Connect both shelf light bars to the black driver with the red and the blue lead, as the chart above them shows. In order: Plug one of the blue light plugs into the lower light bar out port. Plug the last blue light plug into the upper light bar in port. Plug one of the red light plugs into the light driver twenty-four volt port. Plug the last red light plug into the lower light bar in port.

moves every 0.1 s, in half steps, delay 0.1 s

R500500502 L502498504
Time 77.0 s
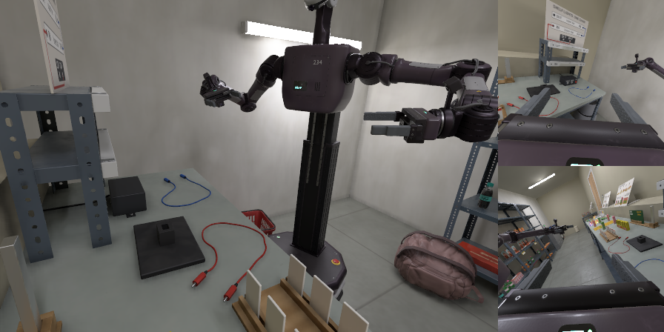C518 R478519523548507413416532456110e499529636 L572521407404507526525486596110e672490465

B502500496
B507499485
B513498471
B519497458
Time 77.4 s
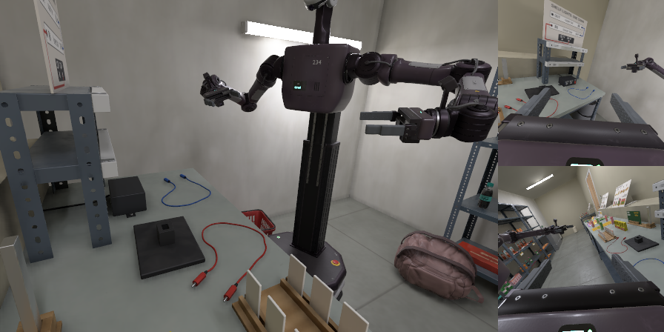C518 R476519525546507411415532459110e499529637 L566521406405507529528486595110e669490462

B523495447
B527494438
B530494432
R502498506 L500496506 B531494429
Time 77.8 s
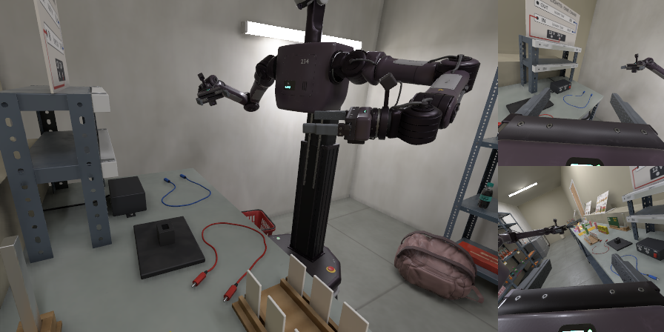C518 R462519536530507405409532474110e504529642 L530522404411507545544486589110e644491443

B531494430
B529494433
B527495439
B523496449
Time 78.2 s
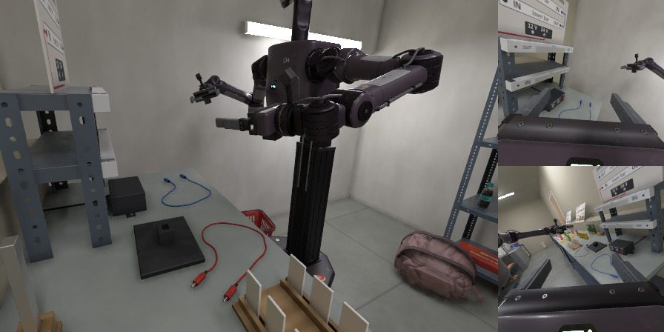C518 R448519554509507401406532494110e513529649 L486522410423507563562486577110e606490424

B518497460
B511497473
B505499487
hold
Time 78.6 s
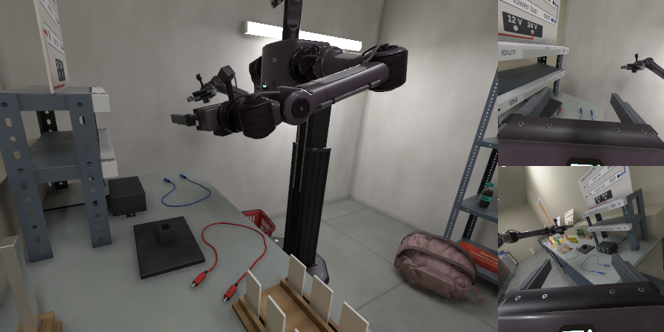C518 R442519564498507400405532505110e518529651 L464522417430507571570486570110e582490416

hold
hold
hold
hold
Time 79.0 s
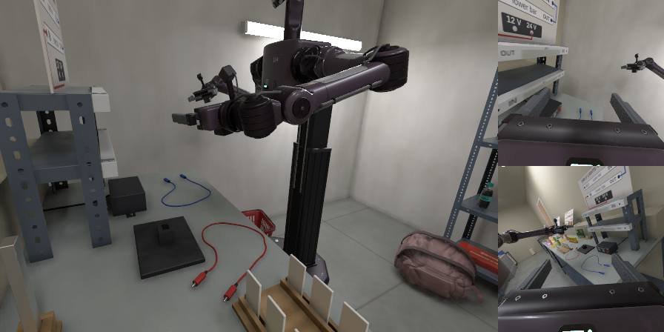C518 R443519564498507400405532505110e518529651 L465521416430507571570486570110e581490416

hold
hold
hold
hold
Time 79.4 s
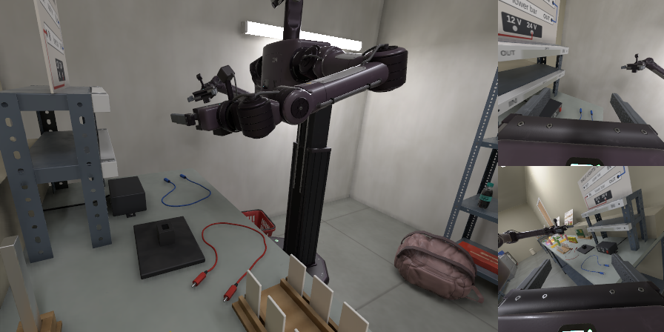C518 R443519564498507400405532505110e518529651 L465521417430507571570486570110e581490416

L484524533492500495460
L466548562483502489460
L459554575481504487460
L461556573481502487500
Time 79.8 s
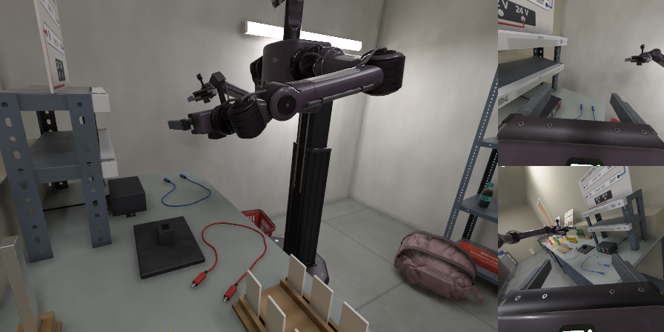C518 R443519564498507400405532505110e518529651 L460528425431516571570487570102e579493416

L463558573481502487460
L463556571481502487460
L462554569481502487463
L460554569479502487500
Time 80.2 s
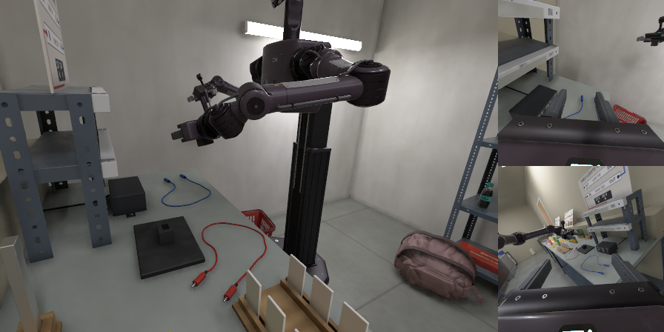C518 R443519564498507400405532505110e518529651 L450542441435532569570490570044e571500415

L460556569481502487500
L461556571481500487500
L460554569481500489500
L462554567481500489500
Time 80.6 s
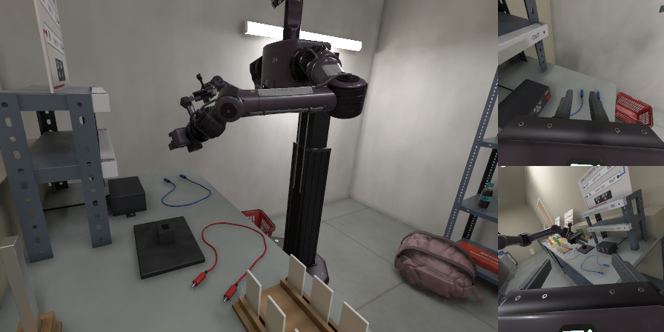C518 R443519564498507400405532505110e518529651 L441555456440548564570494571029e560507416

L464558564481500487500
L466558560481500487500
L471562554481500487500
L477568546481500489500
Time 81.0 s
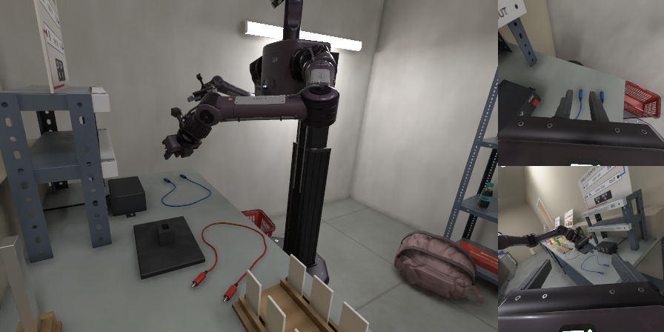C518 R443519564498507400405532505110e518529651 L432568470446563556571497571029e545514420

L480572535483500489500
L486568525485500491500
L495540514492500495500
L502512504
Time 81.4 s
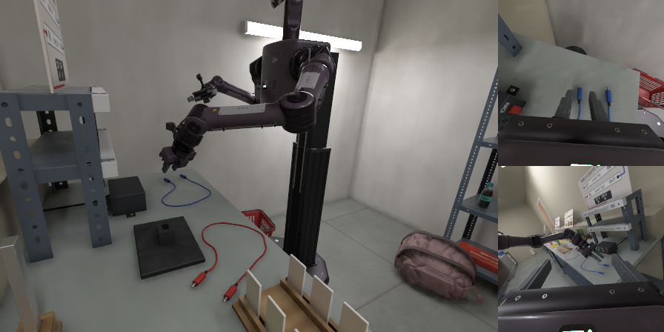C518 R443519564498507400405532505110e518529651 L428583478452573549571500571029e534519426

L504498498498498500500
hold
hold
hold
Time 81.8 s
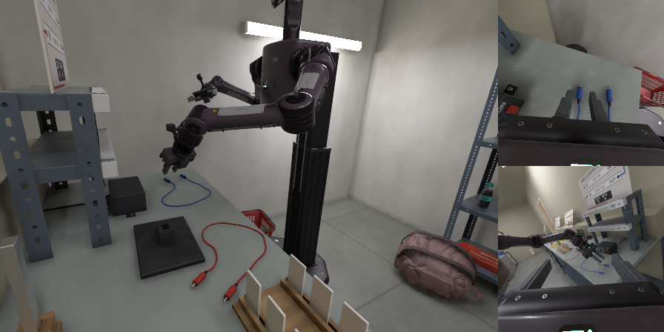C518 R443519564498507400405532505110e518529651 L428584478451573547570500571029e533519426

hold
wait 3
L493522509
L483546515
L487544513
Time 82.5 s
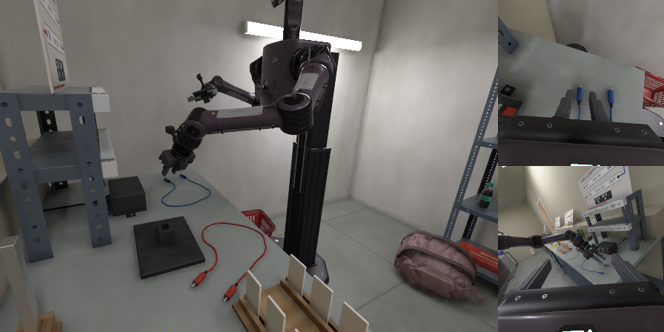C518 R443519564498507400405532505110e518529651 L426587479452573548570500571029e532520427

L494530504
L500514502
L504504500
hold
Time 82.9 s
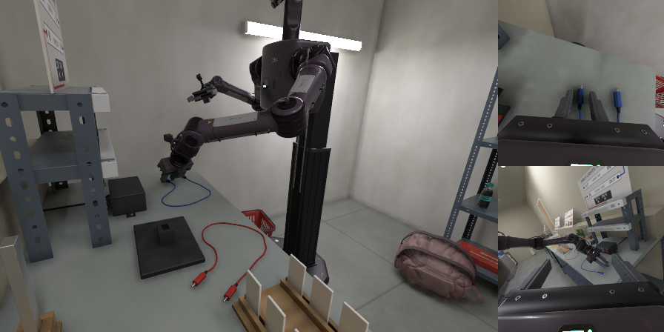C518 R443519564498507400405532505110e518529651 L424593480451573548570500571029e529523430

L502498498502500500471
hold
L502498500
hold
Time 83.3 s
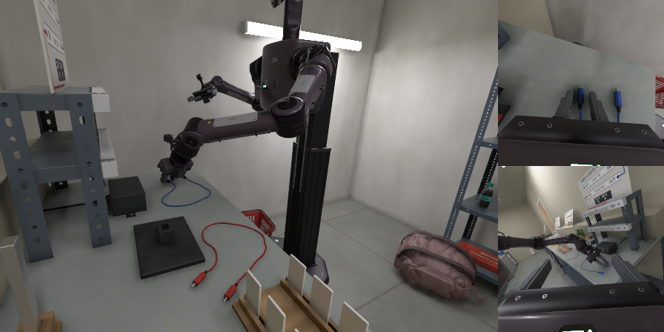C518 R443519564498507400405532505110e518529651 L424593480452573548570500571029e529523430

hold
hold
hold
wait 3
L500470498500490500500
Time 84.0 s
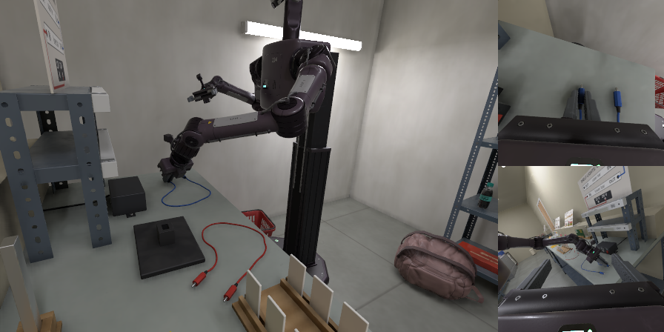C518 R443519564498507400405532505110e518529651 L424593480452573548570500571011e529523430

L496442498500480500500
L494434498498472500500
L490440499500468500500
L484444501500466502500
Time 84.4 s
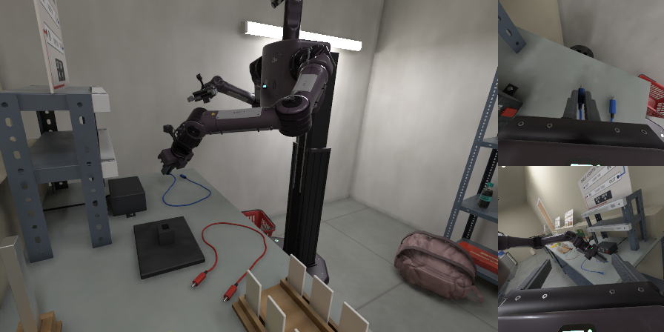C518 R443519564498507400405532505110e518529651 L423584480446573541560500580011e532522428

L480448503500464502500
L474450506500466500500
L470452508500466500500
L468452508500466500500
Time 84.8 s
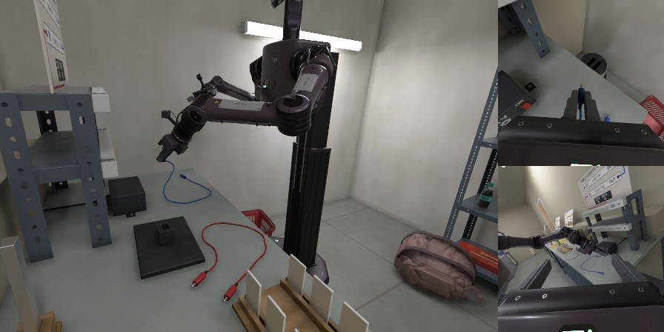C518 R443519564498507400405532505110e518529651 L419572480436573525536500593011e530521429

L468452508500466500500
L466456508498466500500
L466458506498466500500
L464460502500464500500
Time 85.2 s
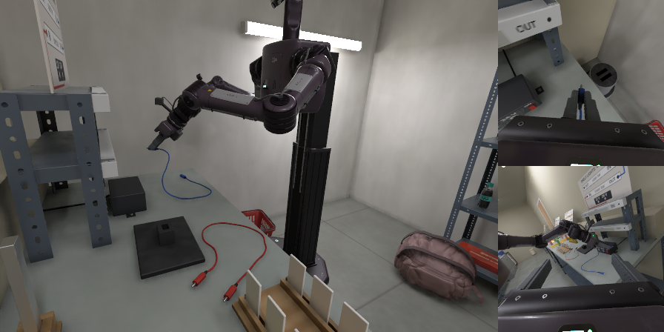C518 R443519564498507400405532505110e518529651 L411562482432573507511500599011e521521434

L464466498500464500500
L463468492500466500500
L463472486500466500500
L461476483498466500500
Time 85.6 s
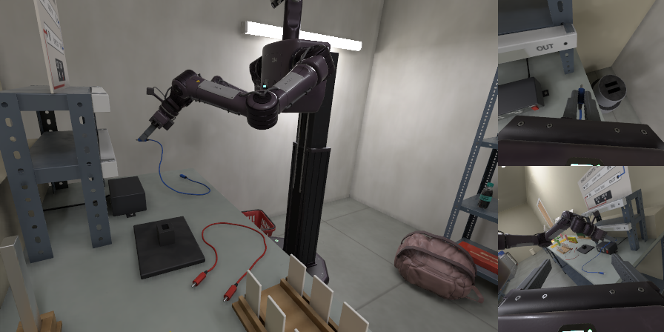C518 R443519565498507400405532505110e518529651 L402554482433573489483500599011e509520443

L459480479498466502500
L458484475500466502500
L462488472500468500500
L479492481500480500500
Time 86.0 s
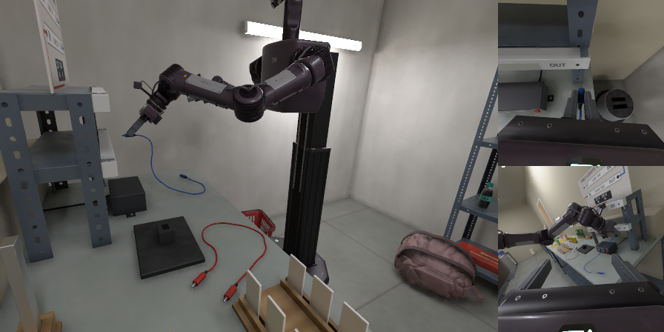C518 R443519565498507400405532505110e518529651 L392550477438573471458500591011e500516453

hold
hold
hold
hold
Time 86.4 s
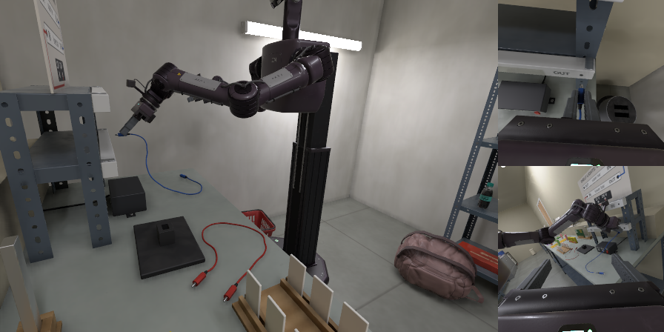C518 R443519565498507400405532505110e518529651 L389549475441573466450500587011e497514456

hold
hold
L491496491
L481496483
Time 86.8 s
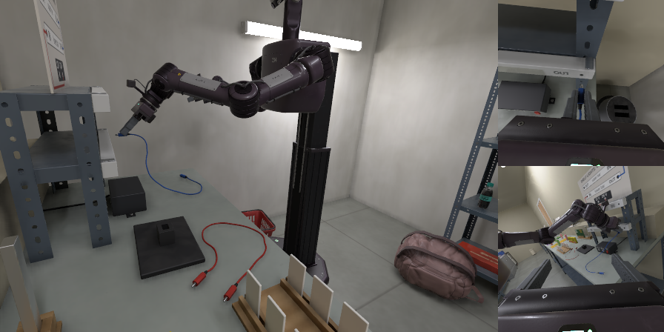C518 R443519565498507400405532505110e518529651 L389549475441573466450500587011e497514456

L483498485
L489498491
L489496493
L487498491
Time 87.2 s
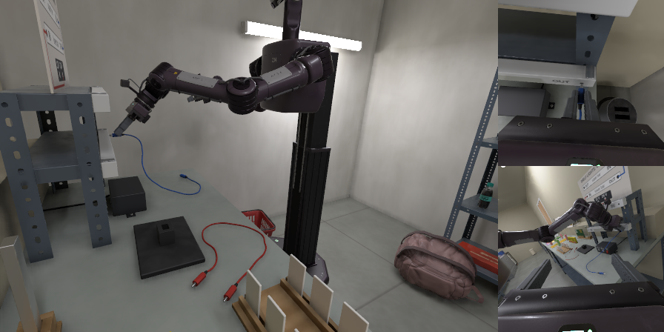C518 R443519564498507400405532505110e518529651 L385549472441573466450500587011e495511457

L485500489500500502500
L483500487
L479500485
L481500487
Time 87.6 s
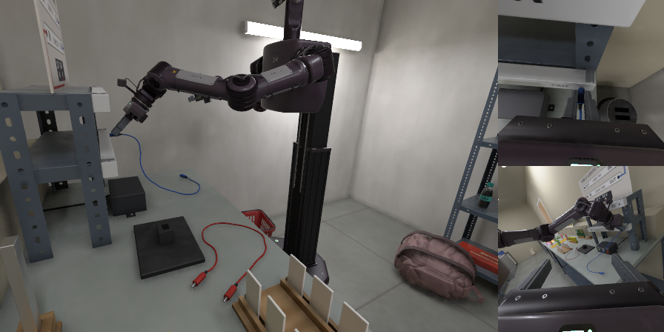C518 R443519565498507400405532505110e518529651 L383549471441574466450500587011e494509458

L483500487
hold
L494498494
L504498500
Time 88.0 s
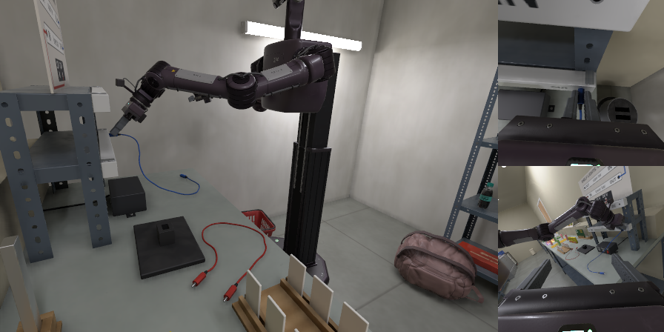C518 R444519565498507400405532504110e518529651 L382549471442574466450501587011e493508459

L506496502
hold
L506496500
hold
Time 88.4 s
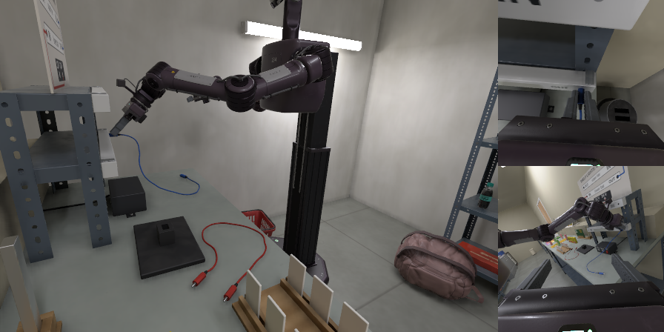C518 R442519564498507400405532505110e518529651 L382549471441573466450500587011e494510458

L504496500500500500518
hold
hold
hold
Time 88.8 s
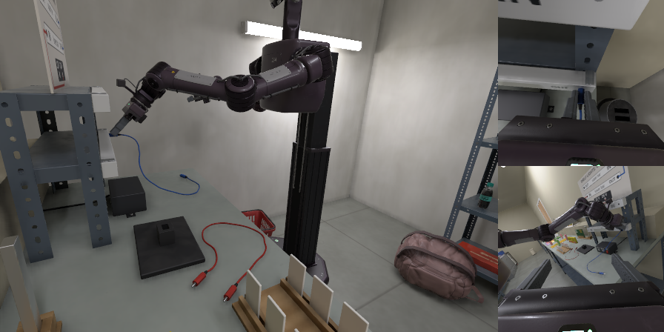C518 R443519564498507400405532505110e518529651 L382549471441573466450500587011e494510458

hold
hold
hold
L504500500
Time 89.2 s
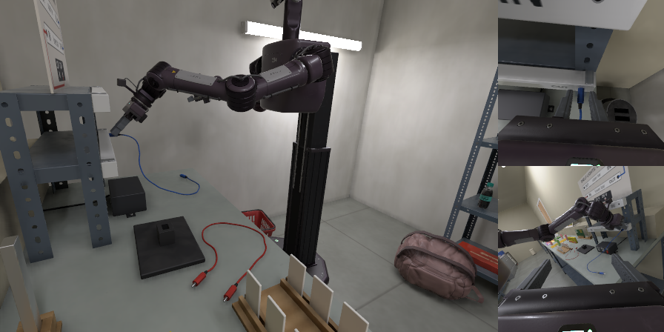C518 R443519565498507400405532505110e518529651 L383549471441573466450500587029e494510458

hold
hold
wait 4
L506498500
hold
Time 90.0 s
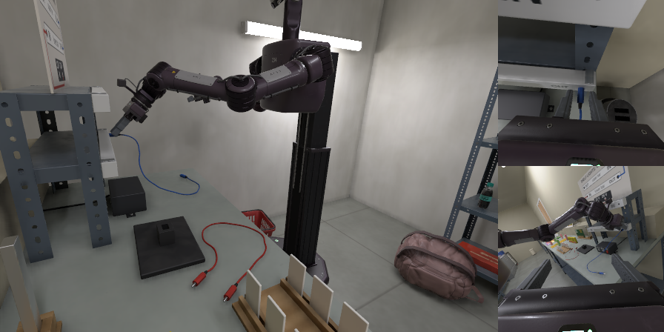C518 R443519565498507400405532505110e518529651 L383549471441573466450500587029e494510458

L504498498
hold
L508494501
L535478520500506500500
L565464538500514500500e525538484
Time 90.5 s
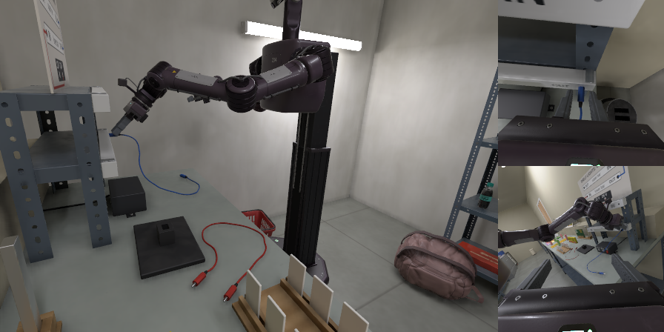C518 R442519565498507400405532505110e518529651 L384548472441573466451500587029e495510457

L575472543500524500500
L573492541500532500500
L568508536500534500500
L566518530500536498500
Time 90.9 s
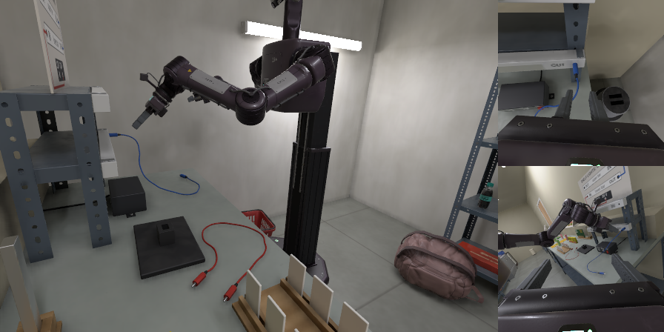C518 R443519565498507400405532504110e518529651 L400544482435573479469500595029e502519452

L564528526500536498500
L563536520500536500500
L563542514502536500500
L563548510502536498500
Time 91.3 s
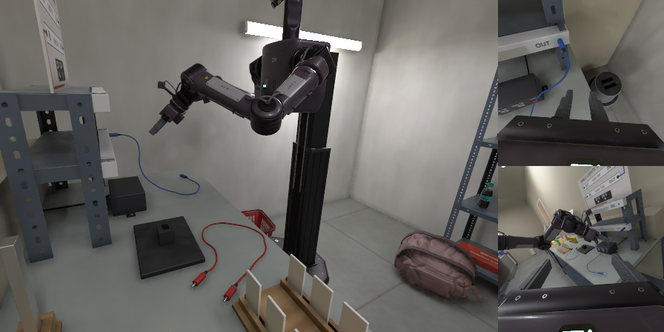C518 R443519565498507400405532504110e518529651 L413551487431573497496501600029e514524442

L561550508500536500500
L559552506500536500500e572512463
L557554506502536500500
L555556506502536500500
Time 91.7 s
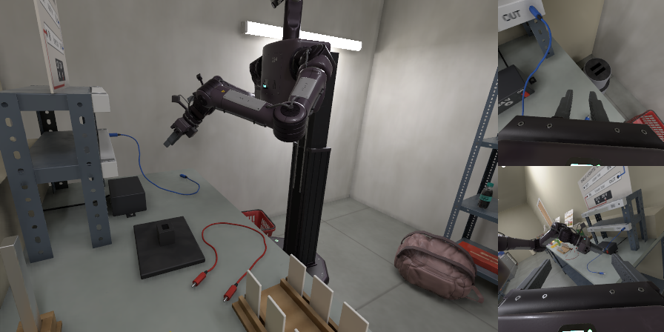C518 R443519564498507400405532505110e518529651 L426562489434573516523500597029e530527433

L550560505500536500500
L548562505500536500500
L542564505500534500500
L536564504500532500500
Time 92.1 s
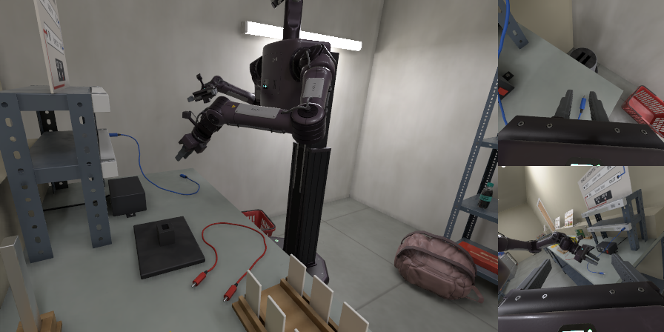C518 R443519564498507400405532505110e518529651 L437576491441573533549500587029e542527428

L522540501500520500500
hold
hold
hold
hold
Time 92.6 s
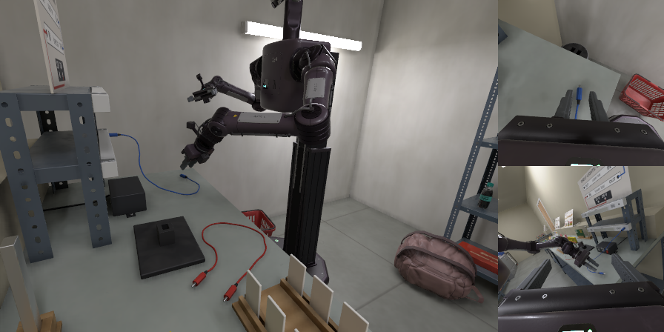C518 R443519565498507400405532505110e518529651 L440583491445573540559500581029e545527428

hold
L500498500
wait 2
L502500500
hold
L500504500
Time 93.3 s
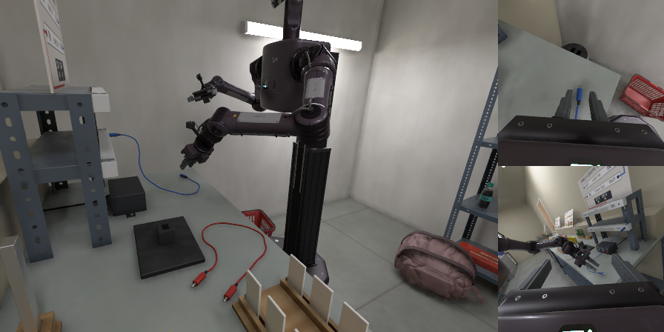C518 R443519564498507400405532505110e518529651 L440583491445573540559500581029e545527428

L492524505502502500500
L485546509
L488546507
L496532502
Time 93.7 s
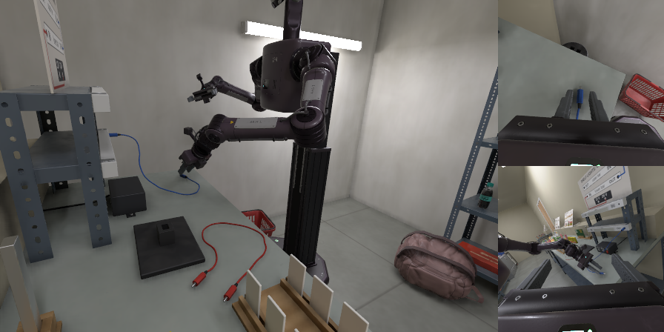C518 R443519564498507400405532505110e518529651 L437590493446573541560499580029e542529430

L502514500
hold
L502500498
L502500498500500500471
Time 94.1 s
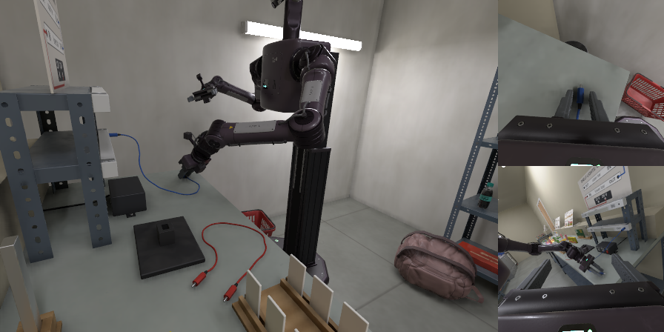C518 R443519564498507400405532505110e518529651 L437594493446573541560500580029e542531431

hold
hold
hold
hold
hold
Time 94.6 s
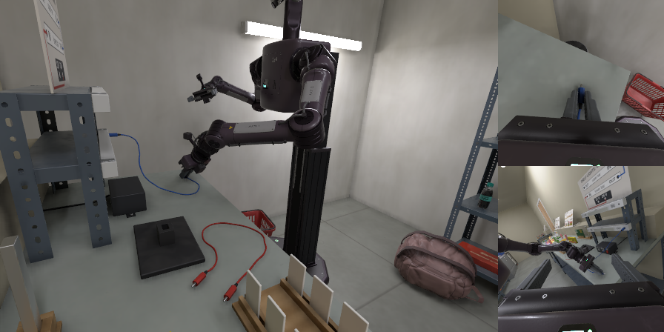C518 R443519564498507400405532505110e518529651 L437594493446573541560500580011e542531431

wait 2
L496460498500490500500
L490422495500480500500
L482406493498474500500
L473402492500468500500
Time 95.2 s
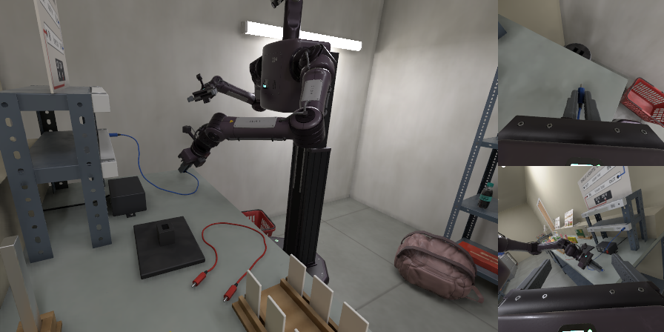C518 R443519564498507400405532505110e518529651 L436585492443573537554500584011e542529430

L463402490500464500500
L457406489500464500500
L453406489500464500500
L451408489498464500500e420486533
